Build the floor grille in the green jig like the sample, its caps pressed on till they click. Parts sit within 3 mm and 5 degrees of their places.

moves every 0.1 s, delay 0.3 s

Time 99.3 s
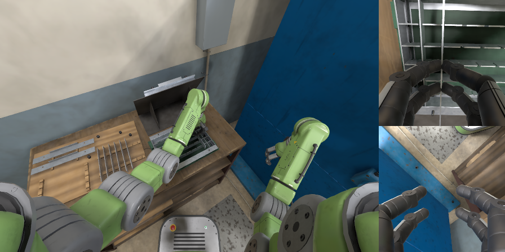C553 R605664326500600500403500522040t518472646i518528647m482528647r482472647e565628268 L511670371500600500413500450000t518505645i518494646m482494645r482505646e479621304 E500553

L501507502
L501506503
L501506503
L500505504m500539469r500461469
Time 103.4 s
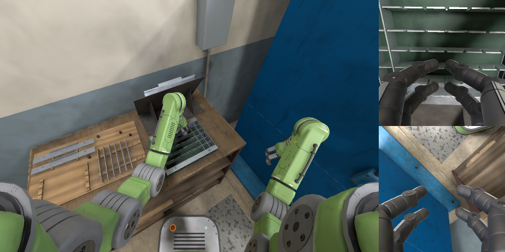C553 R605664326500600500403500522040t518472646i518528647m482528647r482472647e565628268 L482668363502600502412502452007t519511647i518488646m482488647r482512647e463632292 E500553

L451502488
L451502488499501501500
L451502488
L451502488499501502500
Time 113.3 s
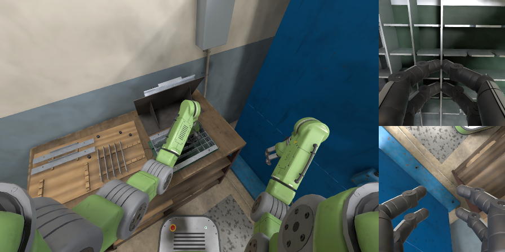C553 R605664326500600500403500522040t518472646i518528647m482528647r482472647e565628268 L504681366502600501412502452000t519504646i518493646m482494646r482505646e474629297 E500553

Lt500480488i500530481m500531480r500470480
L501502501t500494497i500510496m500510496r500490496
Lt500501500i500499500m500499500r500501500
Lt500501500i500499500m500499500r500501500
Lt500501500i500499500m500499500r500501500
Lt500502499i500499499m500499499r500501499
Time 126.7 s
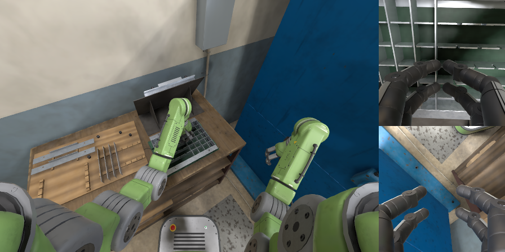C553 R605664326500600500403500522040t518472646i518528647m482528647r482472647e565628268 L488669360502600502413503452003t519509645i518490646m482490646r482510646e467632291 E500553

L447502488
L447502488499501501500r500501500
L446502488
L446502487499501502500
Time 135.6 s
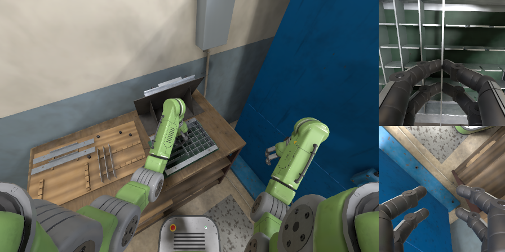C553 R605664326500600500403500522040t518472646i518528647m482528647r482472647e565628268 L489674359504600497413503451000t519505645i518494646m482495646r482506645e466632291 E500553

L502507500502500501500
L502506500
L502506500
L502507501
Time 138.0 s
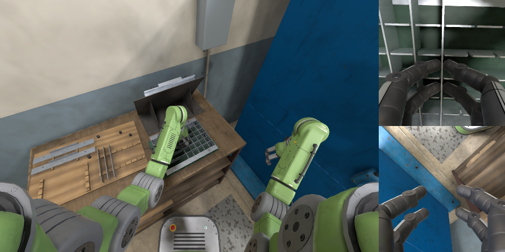C553 R605664326500600500403500522040t518472646i518528647m482528647r482472647e565628268 L489681358502600501413502451003t519510645i518491646m482491646r482510645e466635287 E500553

Lt500502501i500498501m500498501
Lt500502501m500498501
L501497501
L501485501
L496476500
L483474497500501500500
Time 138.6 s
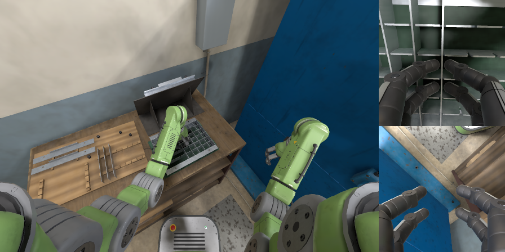C553 R605664326500600500403500522040t518472646i518528647m482528647r482472647e565628268 L489680358502600501413502451007t519511647i518488647m482488647r482511646e466635287 E500553

L469479493
L457489491
L450497489499501501500
L447500488
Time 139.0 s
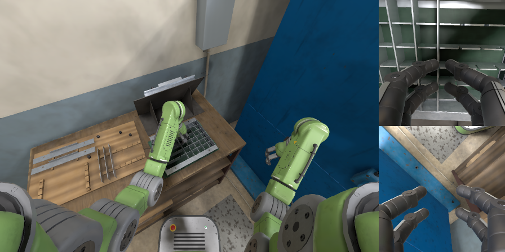C553 R605665326500600499403500522040t518472646i518528647m482528647r482472647e565628268 L483670357502600502413503452007t519511647i518488647m482488647r482511646e463634286 E500553

L447501488499501501500
L447502488
L447502488499501502500
L447502488
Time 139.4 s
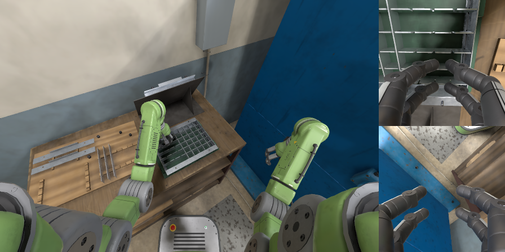C553 R606664326500600500403500522040t518472646i518528647m482528647r482472647e565628268 L462668352502600501412503453007t519511647i518488647m482488647r482511646e455634280 E500553

L446502487499501501500
L446502487499501501500
L447501488499501502500
L447501488
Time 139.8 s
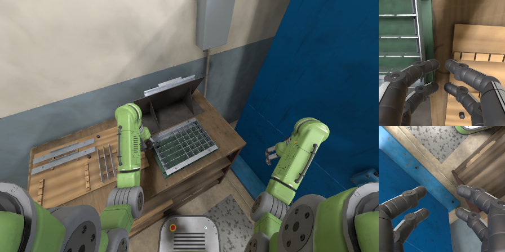C553 R606664326500600500403500522040t518472646i518528647m482528647r482472647e565628268 L436668345502600501411502454007t519511647i518488647m482488647r482511646e449633275 E500553

L448502488
L451503489500501501500
L458504490
L472507493
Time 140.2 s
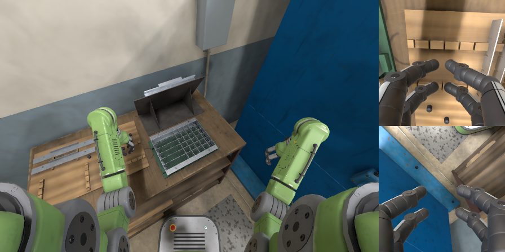C553 R606664326500600500403500522040t518472646i518528647m482528647r482472647e566628268 L413668339501600500411501455007t519511647i518488647m482488647r482511646e443632274 E500553

L484508497499500502500
L494505500
L500501501500500501500
L501501501
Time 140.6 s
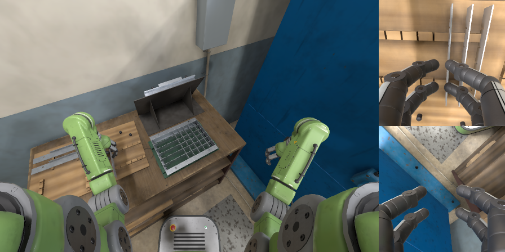C553 R606664326500600500403500522040t518472646i518528647m482528647r482472647e566628268 L399671336501600500410500456007t519511647i518488647m482488647r482511646e439632275 E500553

hold
hold
hold
hold
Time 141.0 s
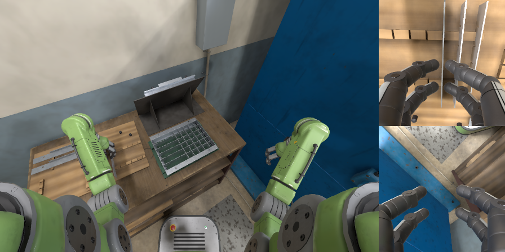C553 R606664326500600500403500522040t518472646i518528647m482528647r482472647e566628268 L398671336500600500410500456007t519511647i518488647m482488647r482511646e438632275 E500553

L502499501
hold
hold
hold
L500510501
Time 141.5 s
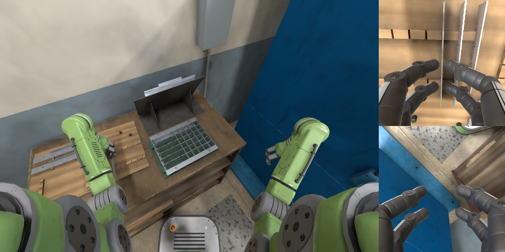C553 R606664326500600500403500522040t518472646i518528647m482528647r482472647e566628268 L399671336500600500410500456007t519511647i518488647m482488647r482511646e438632275 E500553

L500519501
L501521501
L501518500
L501513500
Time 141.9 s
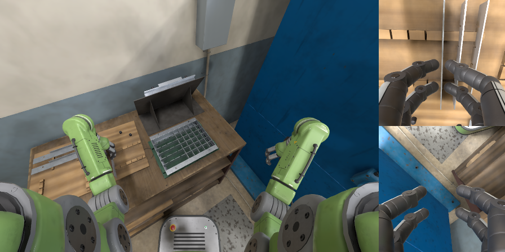C553 R606664326500600500403500522040t518472646i518528647m482528647r482472647e566628268 L398676336500600500410500456007t519511647i518488647m482488647r482511646e439634275 E500553

L501509501
L501505501
hold
hold
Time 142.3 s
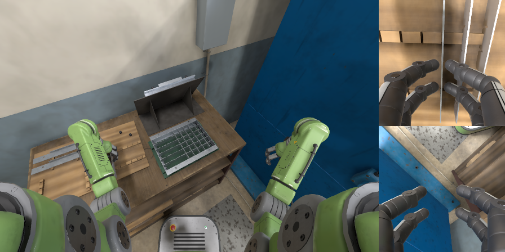C553 R606664326500600500403500522040t518472646i518528647m482528647r482472647e566628268 L398681336500600500410500456007t519511647i518488647m482488647r482511646e439636274 E500553

Lt500497500i500503500m500503500r500498500
Lt500494500i500506500m500505500r500496500
Lm500505500r500495500
Lt500495500i500505500m500505500r500495500
Lt500498499i500502499m500501499r500498500
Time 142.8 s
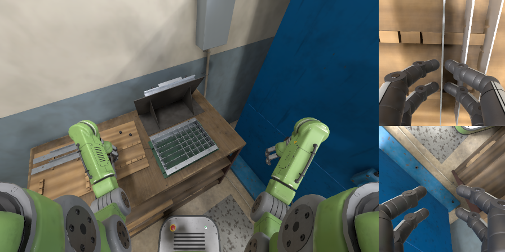C553 R606664326500600500403500522040t518472646i518528647m482528647r482472647e566628268 L398681336500600500410500456000t519508647i518491647m482491647r482509646e439636273 E500553

Lt500487493i500519490m500518491r500484492
Lt500476485i500534477m500533478r500469479
Lt500469478i500543466m500541468r500460468
Lt500470479i500542467m500540469r500461470
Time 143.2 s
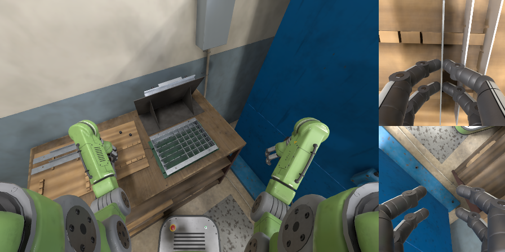C553 R606664326500600500403500522040t518472646i518528647m482528647r482472647e566628268 L398681336500600500410500456000t519506647i518493647m482493646r482506646e439636273 E500553

Lr500462471
hold
hold
L501488501
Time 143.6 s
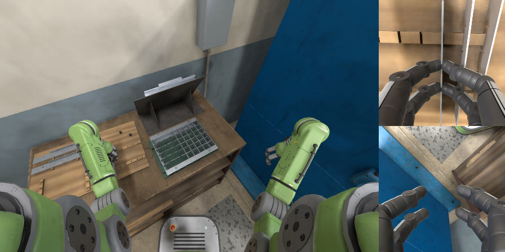C553 R606664326500600500403500522040t518472646i518528647m482528647r482472647e566628268 L398681336500600500410500456000t519505646i518494646m482494646r482505645e439636273 E500553

L502475501
L506467502
L514466504
L528473508
L542484511499499500500
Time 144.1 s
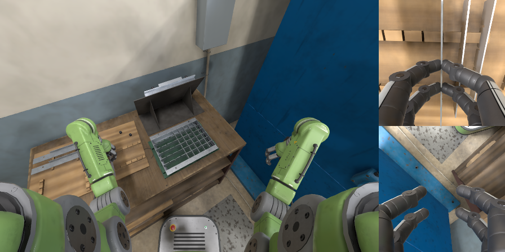C553 R606664326500600499403500522040t518472646i518528647m482528647r482472647e566628268 L399674336500600500410500456000t519505646i518494646m482494646r482505645e439633274 E500553

L552493512
L555498513500499499500
L555501513500499499500
L555501513
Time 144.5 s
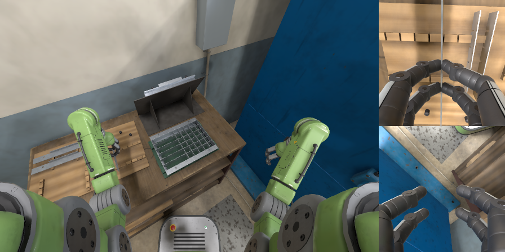C553 R606664326500600499403500522040t518472646i518528647m482528647r482472647e566628268 L415664339499600500411499455000t519505646i518494646m482494646r482505645e444629274 E500553

L555501513500499499500
L556501514
L556501514500499499500
L555501513t499472481
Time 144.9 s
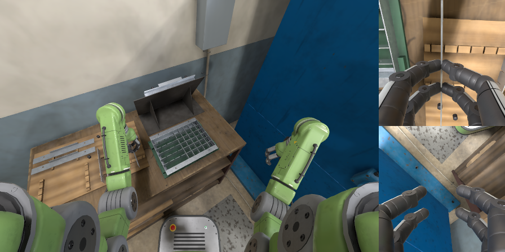C553 R606664326500600499403500522040t518472646i518528647m482528647r482472647e565628268 L436664344499600500411499454000t519505646i518494646m482494646r482505645e450629275 E500553

L555501513500499499500
L555501514
L551505513500499499500
L545510511
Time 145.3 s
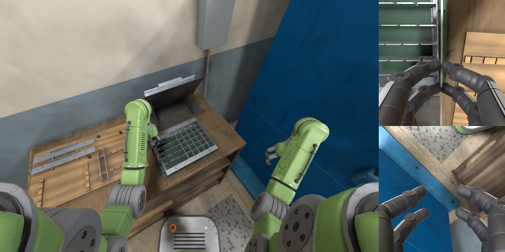C553 R606664326500600499403500522040t518472646i518528647m482528647r482472647e565628268 L462664350499600500412499452000t518505646i518494646m482494646r482505645e457629280 E500553

L530514508
L515515505
L505511502
hold
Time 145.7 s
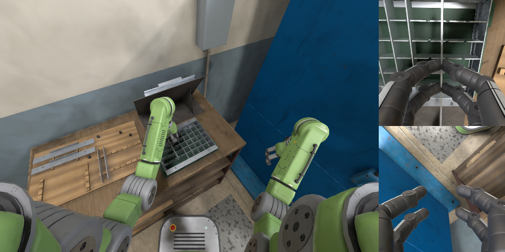C553 R605664326500600500403500522040t518472646i518528647m482528647r482472647e565628268 L479666353499600499412499452000t518505646i518494646m482494646r482505645e463631285 E500553

hold
hold
hold
L502503502499500498500
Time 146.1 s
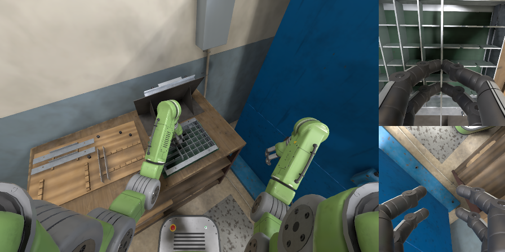C553 R605664326500600500403500522040t518472646i518528647m482528647r482472647e565628268 L481670354500600500412500452000t518505646i518494646m482494646r482505645e464633285 E500553

L502505501498500496500
L501507501498500497500
L500507501
L500507502499500500500
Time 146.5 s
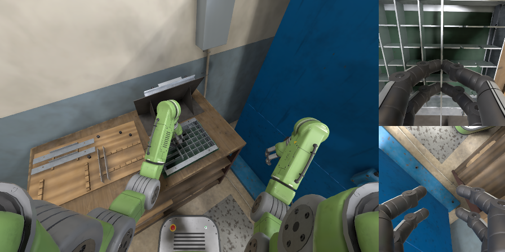C553 R605664326500600500403500522040t518472646i518528647m482528647r482472647e565628268 L482670354503600498412502452000t518505646i518494646m482494646r482505645e463633286 E500553

L501506502
L501505503
L500503504
L499504503
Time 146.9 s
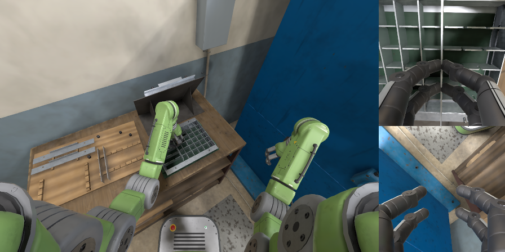C553 R605664326500600500403500522040t518472646i518528647m482528647r482472647e565628268 L481673354504600497413502452000t518505646i518494646m482494646r482505645e463634286 E500553

L500505502501500501500
L501505501502500501500
L501506501502500501500
L501507501502500501500
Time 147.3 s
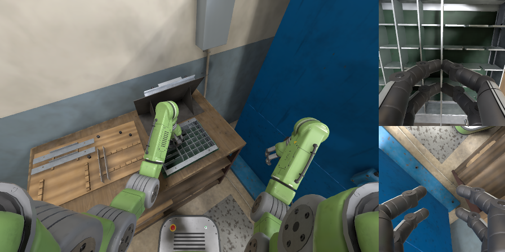C553 R605664326500600500403500522040t518472646i518528647m482528647r482472647e565629268 L481674355504600497413502452000t518505646i518494646m482494646r482505645e462634286 E500553

L502507500502500501500
L501507500
L501507501
L501506501
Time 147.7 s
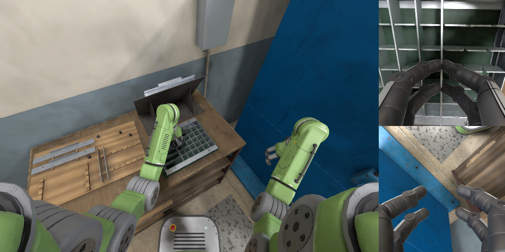C553 R605664326500600500403500522040t518472646i518528647m482528647r482472647e565628268 L481676354502600500412502452000t518505646i518494646m482494646r482505645e462636284 E500553

L501507501
L501507501
L501506501t500472481i500542466r500463472
L501505501
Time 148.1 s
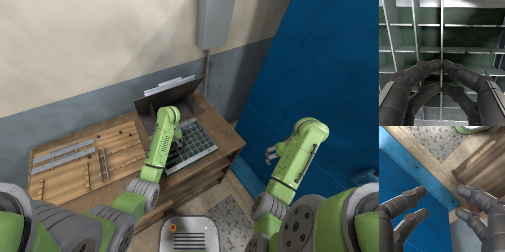C553 R605664326500600500403500522040t518472646i518528647m482528647r482472647e565628268 L481679354502600501412502452000t518505646i518494646m482494646r482505645e462637283 E500553

L501505501
hold
hold
hold
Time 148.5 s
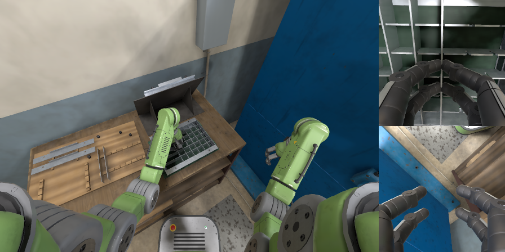C553 R605664326500600500403500522040t518472646i518528647m482528647r482472647e565628268 L481680354502600501412502452000t519505646i518494646m482494646r482505645e462637283 E500553

hold
L501502501
hold
L501503501
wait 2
L501502501t500482490i500528483m500526485r500475486
Lt500497499i500506498m500505498r500495498
Lt500501500i500499500m500499500r500501500
Lt500501500i500499500m500499500r500501500
Lt500501499i500499499m500499499r500501499
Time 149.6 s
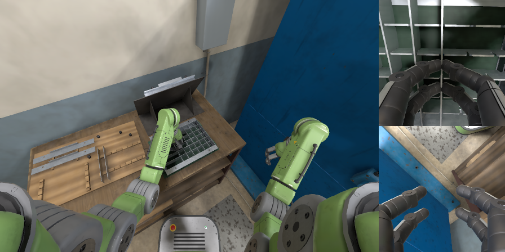C553 R605664326500600500403500522040t518472646i518528647m482528647r482472647e565628268 L481680354502600501412503452000t519507646i518492647m482492646r482507646e462637283 E500553

Lt500502499i500498499m500498499r500502499
Lt500503499
L501497501i500498500m500498500r500502500
L501485501t500502501
L496476500m500499501r500501501
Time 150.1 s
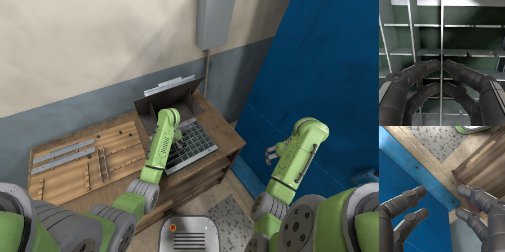C553 R605664326500600500403500522040t518472646i518528647m482528647r482472647e565628268 L481681354502600501412502452003t519509645i518490646m482491645r482509645e462637282 E500553

L483475497500501501500t500501501m500499501r500502501
L469479494t500501500i500499500m500499501
L457489491t500501500r500501501
L450497489
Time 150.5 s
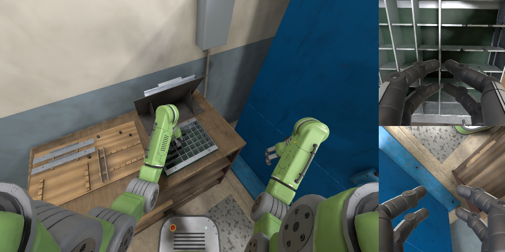C553 R605664326500600499403500522040t518472646i518528647m482528647r482472647e565628268 L478672353502600502412502452006t519511646i518489646m482489646r482511646e461635283 E500553

L448500489498501501500
L448501489
L448502488
L448501488500501501500
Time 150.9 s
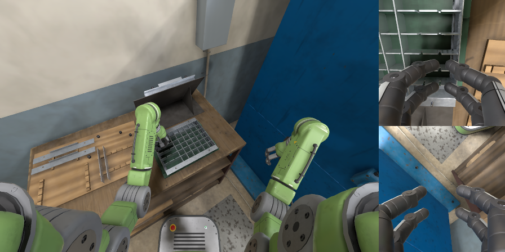C553 R606664326500600500403500522040t518472646i518528647m482528647r482472647e566628268 L455668348502600501412502453007t519512646i518488646m482488647r482512647e455634277 E500553

L448501489
L447501489499501502500
L447502488
L447501488
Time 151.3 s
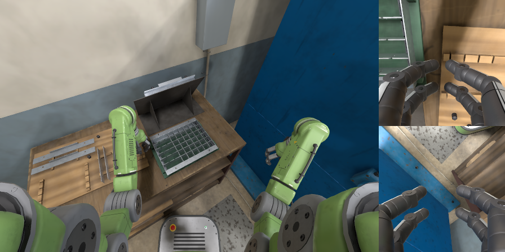C553 R606664326500600500403500522040t518472646i518528647m482528647r482472647e565628268 L434668343502600501411502454007t519512646i518488646m482488647r482512647e449633273 E500553

L447501488
L449501489500501501500
L452503489
L459504491
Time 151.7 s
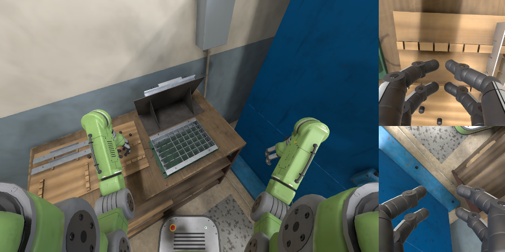C553 R606664326500600500403500522040t518472646i518528647m482528647r482472647e566628268 L408668336501600500411501455007t519512646i518488646m482488647r482512647e443631273 E500553

L472507494499500502500
L484507497
L495505499
hold
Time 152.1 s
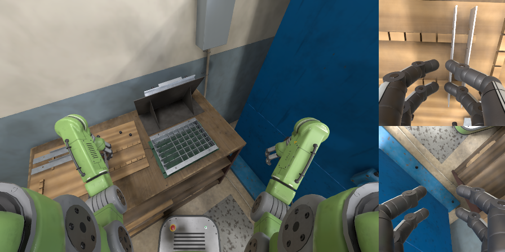C553 R606664326500600500403500522040t518472646i518528647m482528647r482472647e566628268 L393671333501600500410500456008t519512646i518488646m482488647r482512647e437631274 E500553

hold
hold
hold
hold
